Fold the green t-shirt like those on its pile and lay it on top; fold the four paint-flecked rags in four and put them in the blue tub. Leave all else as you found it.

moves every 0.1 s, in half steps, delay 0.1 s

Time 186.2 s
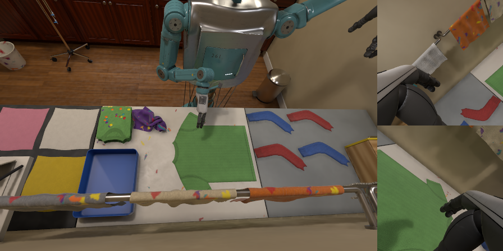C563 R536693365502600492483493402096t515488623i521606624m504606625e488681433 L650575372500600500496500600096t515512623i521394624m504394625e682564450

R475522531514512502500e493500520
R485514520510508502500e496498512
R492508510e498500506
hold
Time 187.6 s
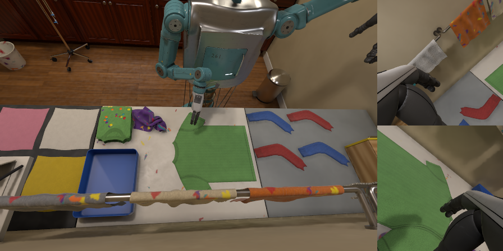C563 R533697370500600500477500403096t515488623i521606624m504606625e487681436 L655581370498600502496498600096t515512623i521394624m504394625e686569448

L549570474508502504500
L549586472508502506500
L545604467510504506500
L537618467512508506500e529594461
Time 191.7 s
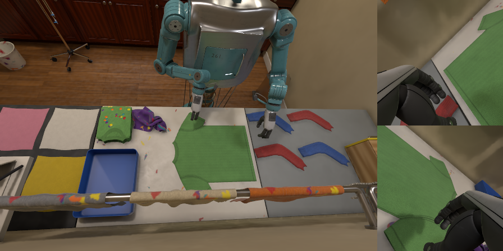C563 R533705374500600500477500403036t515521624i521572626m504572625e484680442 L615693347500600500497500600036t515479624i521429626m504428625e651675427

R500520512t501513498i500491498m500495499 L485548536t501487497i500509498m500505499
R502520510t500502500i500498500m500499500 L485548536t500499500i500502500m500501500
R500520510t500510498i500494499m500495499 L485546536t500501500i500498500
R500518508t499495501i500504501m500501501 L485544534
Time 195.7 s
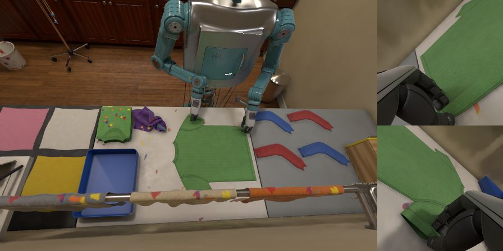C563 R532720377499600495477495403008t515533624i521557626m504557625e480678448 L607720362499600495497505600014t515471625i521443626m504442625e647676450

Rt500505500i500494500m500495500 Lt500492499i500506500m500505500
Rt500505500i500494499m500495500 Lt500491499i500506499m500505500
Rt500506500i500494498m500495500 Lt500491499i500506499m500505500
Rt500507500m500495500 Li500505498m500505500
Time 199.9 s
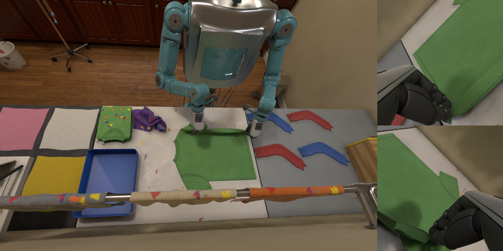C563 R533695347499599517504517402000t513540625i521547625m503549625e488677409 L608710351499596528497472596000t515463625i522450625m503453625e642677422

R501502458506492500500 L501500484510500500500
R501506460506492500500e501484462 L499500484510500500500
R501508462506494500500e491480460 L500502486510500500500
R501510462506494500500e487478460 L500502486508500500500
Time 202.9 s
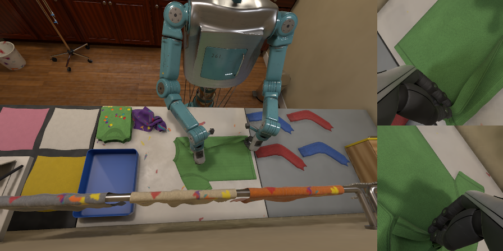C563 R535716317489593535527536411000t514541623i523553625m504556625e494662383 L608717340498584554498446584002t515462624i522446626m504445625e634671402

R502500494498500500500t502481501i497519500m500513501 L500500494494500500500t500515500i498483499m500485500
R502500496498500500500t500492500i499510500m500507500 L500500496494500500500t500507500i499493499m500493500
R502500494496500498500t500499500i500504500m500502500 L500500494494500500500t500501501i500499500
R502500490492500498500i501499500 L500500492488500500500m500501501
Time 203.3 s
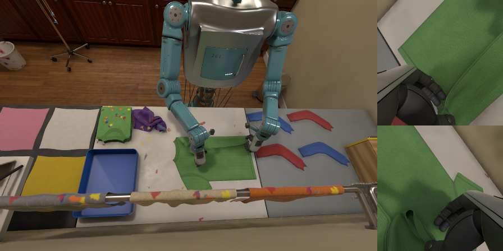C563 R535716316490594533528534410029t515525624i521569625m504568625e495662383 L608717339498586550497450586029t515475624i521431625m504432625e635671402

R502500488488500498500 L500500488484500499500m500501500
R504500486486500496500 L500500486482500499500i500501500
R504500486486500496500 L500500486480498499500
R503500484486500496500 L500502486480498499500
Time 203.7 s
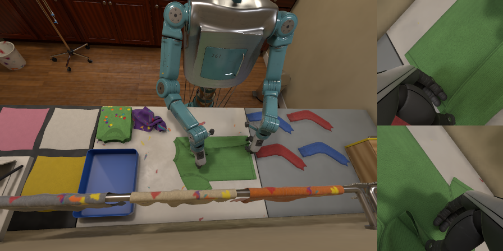C563 R536716313492597524528525407026t515526624i521568625m504567625e494663385 L608717336498592539497461592026t515474625i521432626m504433625e636673406

R504500486486500496500 L500502486480500499500
R504500486486500496500 L500500486480502499500
R505500484486500496500 L502500486480500499500
R503502484486500496500 L500500486482500499500
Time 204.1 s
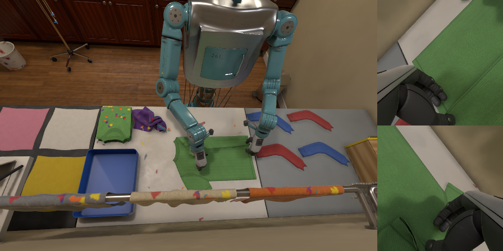C563 R537716309496599514529515405026t515526624i521567625m504567625e493664386 L609717332499597525497475597026t515474625i521433626m504433625e637674410

R502500486486500496500 L500500486482500499500
R503486484486500496500 L499486482482500499500e512502508
R501470480484500495500 L499474480482500499500
R501460480484500495500 L499468480484500499500
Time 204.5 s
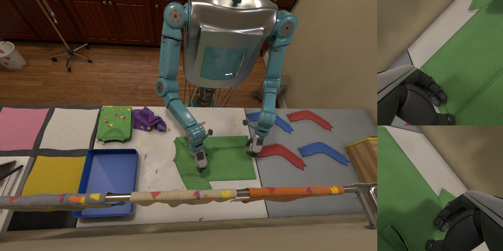C563 R537713305499600504529504404026t515526624i521567625m504567625e492665388 L609715328499599512497488599026t515474625i521433626m504433625e639675411

R501460480484500495500 L499466480484500499500
R501462480484500495500 L501466478484500499500
R499464482486500496500 L501468480486500500500
R500478488492500498500 L500480488490500500500
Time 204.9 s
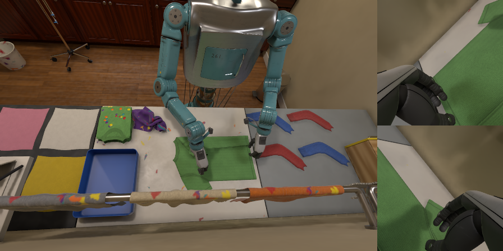C563 R538705301502600493529493405026t515526624i521567625m504567625e490665388 L609708323500600502497498600026t515474625i521433626m504433625e639674411

R500492496
hold
R500500500
hold
R496504514t500504500i500496500m500496500
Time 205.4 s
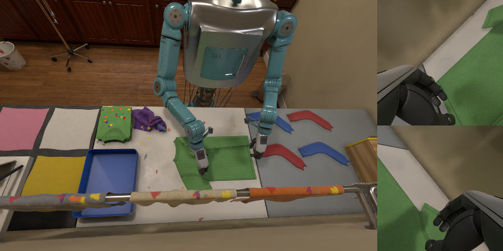C563 R538704300502600492529492405026t515526624i521567625m504567625e490665388 L609707322500600499497501600026t515474625i521433626m504433625e640674411

R487508538502504500500t500509500i500491500
R480514555504506500500t500506500i500494500m500495500 L498500500
R478516561506506502500i500496500m500495500
R480516561508506502500t500503500i500497500m500495500
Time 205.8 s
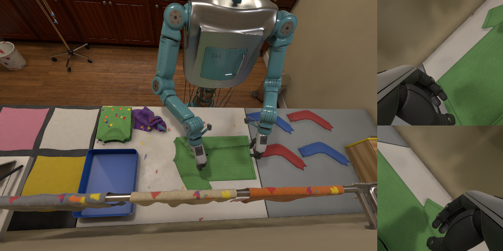C563 R535706307502600493527493404015t515532624i521561625m504563625e486668393 L608707323500600499497501600026t515474625i521433626m504433625e639674411

R480516561508506502500i500498500m500500499
R480516561506506502500t501513496i499491497m500497498
R478516561506506502500t500499500i499500500m500500501
R482516549506504500500t501508497i499494498m500496499
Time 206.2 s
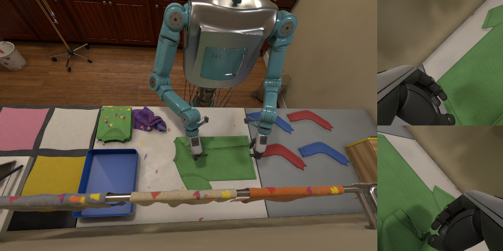C563 R530709321500600498522498403002t516540623i521555624m504559624e480673404 L608707322500600499497501600026t515474625i521433626m504433625e639674411

R491518528t499495502i500504502m500501501
R498520512t500502500i500499500m500499500
R500522508t501510497i500494498m500497499
R500522508t500497501i501502500m500500501
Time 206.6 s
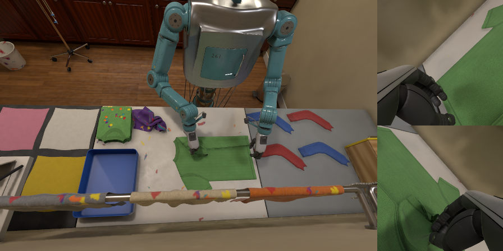C563 R529713327500600500521500402004t515538623i521556625m504558625e478674408 L608707322500600499497501600026t515474625i521433626m504433625e639674411

R500522510m500501501
R500518502
R500510486i500502501
R501504474
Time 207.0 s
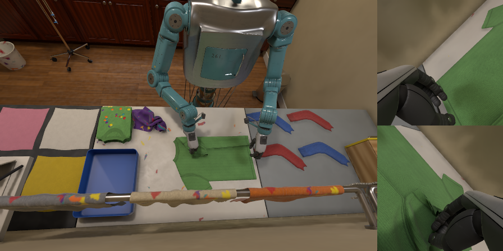C563 R528717329500600500521500402006t515537624i521558625m504558625e478675410 L608707322500600499497501600026t515474625i521433626m504433625e639674411

R501502470
R501500470
R501500472
R501502472e507490476
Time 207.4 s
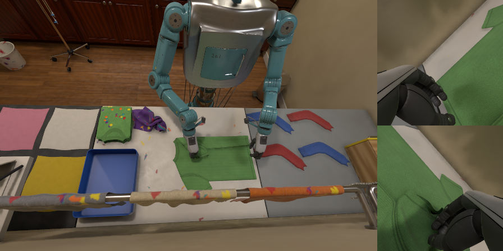C563 R529718322500600500521500402008t515536624i521558625m504558625e481673404 L608707322500600499497501600026t515474625i521433626m504433625e639674411

R501502472e507490476
R501500470e509490476
R503500472
R503500472
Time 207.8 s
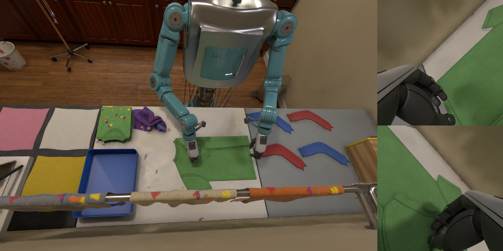C563 R529718316500600500521500402008t515536624i521558625m504558625e483671399 L608707322500600499497501600026t515474625i521433626m504433625e639674411

R501502472
R501502470
R501500470
R501500472
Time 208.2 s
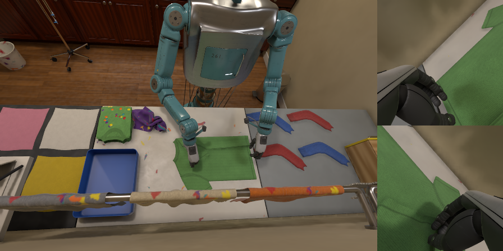C563 R529718310500600500521500402008t515536624i521558625m504558625e486669395 L608707322500600499497501600026t515474625i521433626m504433625e639674411

R501500472
R503494472498500500500
R505480472494496500500
R505472474492492500500
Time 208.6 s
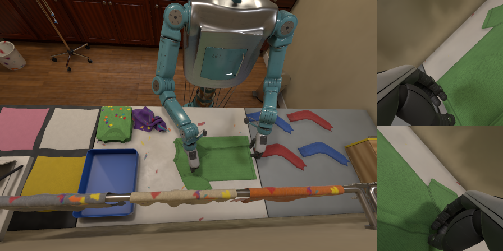C563 R530717304500600499522499402008t515536624i521558625m504558625e488667391 L608707322500600499497501600026t515474625i521433626m504433625e639674411

R507466474492492498500
R507466474492492498500
R507466472492492498500
R505476480494494498500
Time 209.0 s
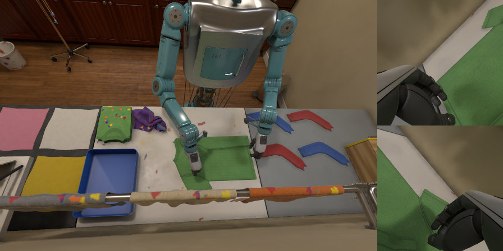C563 R531710298502600494527493404008t515536624i521558625m504558625e488664387 L608707322500600499497501600026t515474625i521433626m504433625e639674411

R502488490
R500498498
hold
hold
R498500500
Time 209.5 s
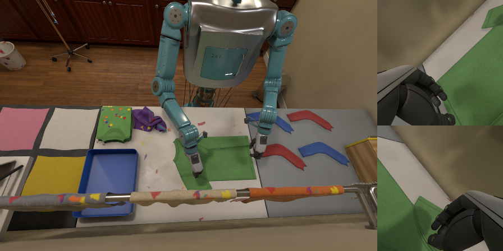C563 R532708296503600492529491405008t515536624i521558625m504558625e488664387 L608707322500600499497501600026t515474625i521433626m504433625e639674411

R494500502 L496500498 B500500503
R488500504500502500500 L490500496500502500500 B500499506
R484500505500504500500 L486500496500504500500 B501499509
R478500507500506500500 L482500493500506500500 B501498511
R474500507500506500500 L478500491500506500500 B501498513
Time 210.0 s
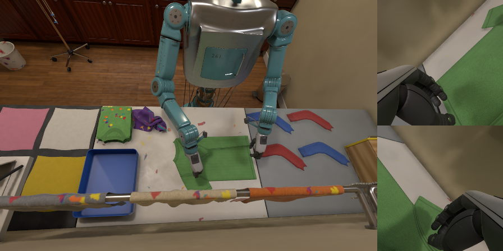C563 R532708296503600492529491405008t515536624i521558625m504558625e487664386 L608707323500600499496501600026t515474625i521433626m504433625e639674411

R468500509500506500500 L474500491500506500500 B501498516
R464500511500508500500 L470500491500508500500 B501498518
R462500511500508500500 L468500489500508500500 B501498520
R460500513500508500500 L466500489500508500500 B501497521
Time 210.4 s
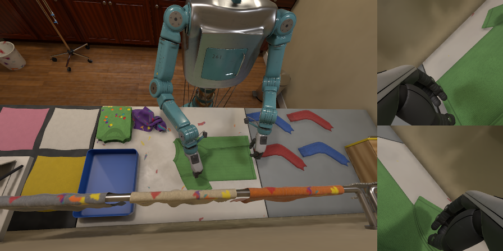C563 R532708296503600491529491405008t515536624i521558625m504558625e484666385 L608707322500600500497500600026t515474625i521433626m504433625e637674412

R458500513500510500500 L464500489500510500500 B501497522
R456502513500510500500 L462500487500510500500 B502497522
R456500513500510500500 L464500487500510500500 B502497522
R456500513500510502500 L464500487500510500500 B501498522
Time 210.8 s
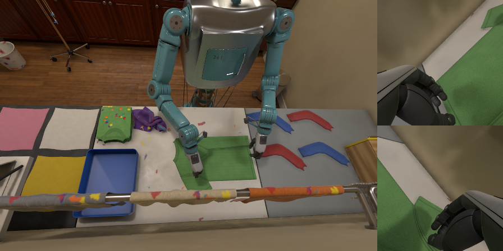C563 R532708296503600491529491405008t515536624i521558625m504558625e482667383 L608707322500600500497500600026t515474625i521433626m504433625e634673413

R458500513500508500500 L464498489500508500500 B501498522
R460500513500508500500 L468498489500508500500 B501497521
R462500511500508500500 L470502489500508500500 B501497520
R466500509500508500500 L470500489500508500500 B501498518
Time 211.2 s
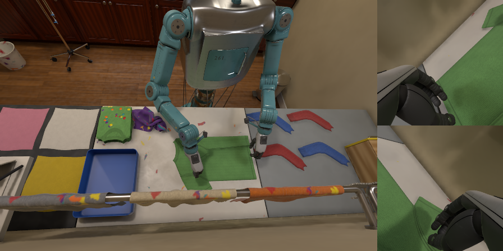C563 R532708296503600491529491405008t515536624i521558625m504558625e479668381 L609707322500600500496500600026t515474625i521433626m504433625e632672414

R470500509500506500500 L474500491500506500500 B501498515
R474500509500506500500 L480500493500506500500 B501498513
R478502507e482496505 L482500495 B501499511
R484500503502504500500 L486500496500504502500 B501499509
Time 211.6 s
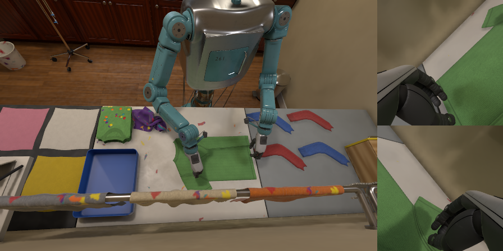C563 R532708296503600491529491405008t515536624i521558625m504558625e477668380 L608707322500600500496500600026t515474625i521433626m504433625e631671415

R492500504 L492500496 B500499506
R494500502500502500500 L496500498
hold
hold
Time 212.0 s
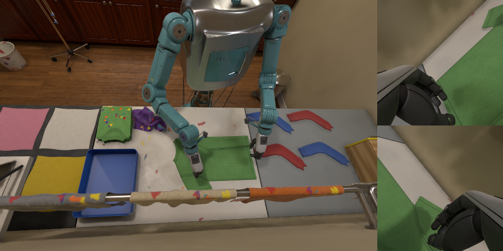C563 R532708296503600492529491405008t515536624i521558625m504558625e477668380 L608707322499600500496500600026t515474625i521433626m504433625e631671415

hold
R500500500 L500500500
R500498500 L500498500
Re498508498 Le502510498
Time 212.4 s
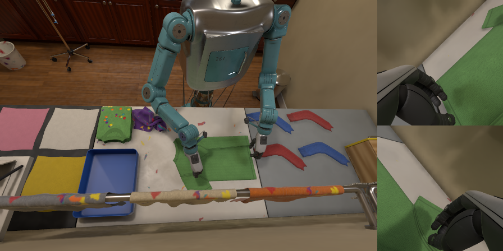C563 R532708296503600492529491405008t515536624i521558625m504558625e477668380 L608707323499600500496500600026t515474625i521433626m504433625e631671415

Re496516494 Le504518494
Re494522492 Le504524492
Re494524492 Le504526492
R500496500e494528490 L500496500e504530490
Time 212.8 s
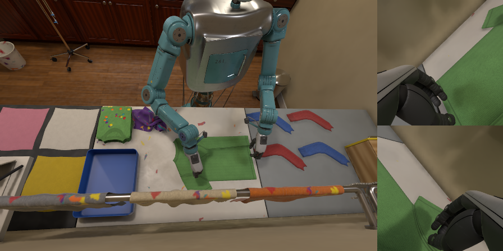C563 R532708296503600492529491405008t515536624i521558625m504558625e476670379 L608707322499600500496500600026t515474625i521433626m504433625e631674414

Re492530488 Le504534488
Re492532486 Le505538484
Re495536484 Le505538482
Re495536484 Le505540482
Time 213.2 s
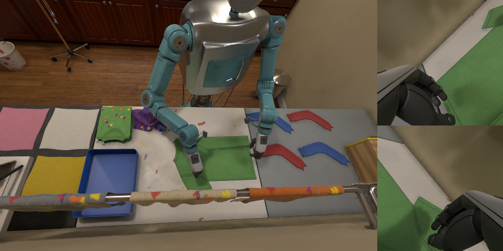C563 R532708296503600491529491405008t515536624i521558625m504558625e474679375 L608707322499600500496500600026t515474625i521433626m504433625e632683411

Re495536482 Le505538480
Re497536480 L500500500e505538480
R500500500e497536480 Le503538478
Re497534480 Le503536476
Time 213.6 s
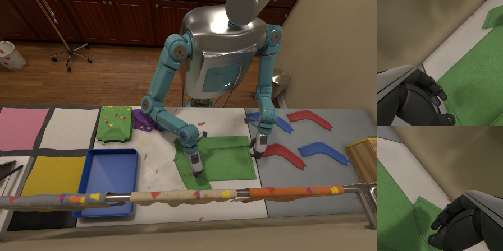C563 R532708296503600491529491405008t515536624i521558625m504558625e474686371 L608707322499600500496500600026t515474625i521433626m504433625e633691406

R500502500e499530480 Le503532478
Re501526482 L500500500e503528480
Re500522486 Le501522484
Re500518488 L500502500e500518486
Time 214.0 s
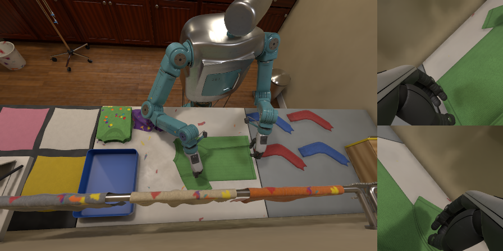C563 R532708296503600491529491405008t515536624i521558625m504558625e473692368 L608707323499600500496500600026t515474625i521433626m504433625e634697402

R500502500 Le500512490
hold
hold
hold
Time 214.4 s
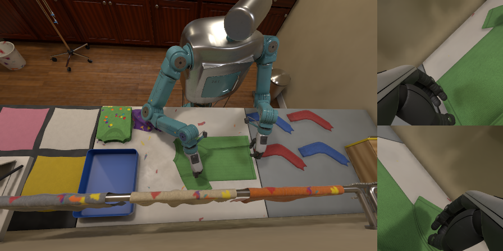C563 R532708296503600491529491405008t515536624i521558625m504558625e473693367 L608706322499600500496500600026t515474625i521433626m504433625e634699401

hold
hold
L500504500
R500504500e500494506 Le500494508
Re500484512 L500504500e500484514
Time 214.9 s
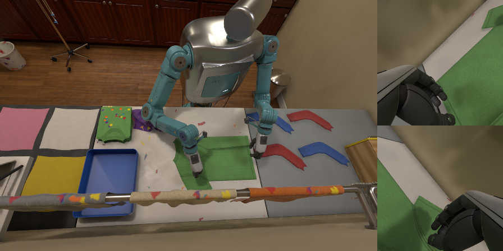C563 R532708296503600491529491405008t515536624i521558625m504558625e473693367 L608707322499600500496500600026t515474625i521433626m504433625e634699401

Re501476516 Le499474520
Re501472518 Le497470522
Re501470520 Le497468522
R500502500e501470518 L500502500e497468520
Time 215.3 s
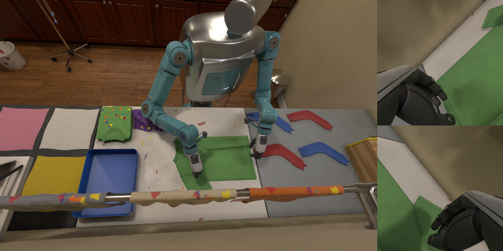C563 R532708296503600492529491405008t515536624i521558625m504558625e473687371 L608707322499600500496500600026t515474625i521433626m504433625e633692406

R502500500e503474516 L500500500e497472518
Re502478512 L500500500e498478514
R500498500 Le500484508
R498498500
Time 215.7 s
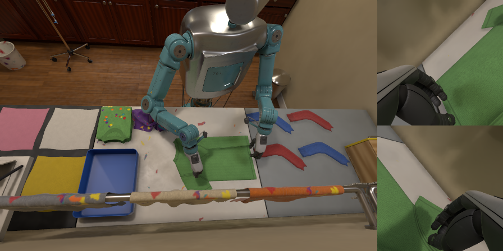C563 R532708296503600492529491405008t515536624i521558625m504558625e474683373 L608707323499600500496500600026t515474625i521433626m504433625e633688408

hold
hold
hold
R500500494t500498500i500502500m500502500 L500500494t500502499i500499500m500498500
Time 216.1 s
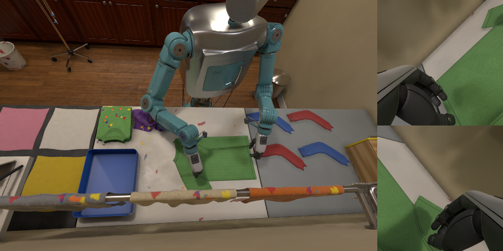C563 R532708296503600492529491405008t515536624i521558625m504558625e474682373 L608707322499600500496500600026t515474625i521433626m504433625e633687409

R502502486500498500500t500492500i500508500m500508500 L500502488i500498500e510490490
R505504476502494500500t500489500i500511500m500511500 L503506476t500502500e519480481
R505506468504490502500 L505508466e523474475
R505510460504490502500 L505510458e519472469
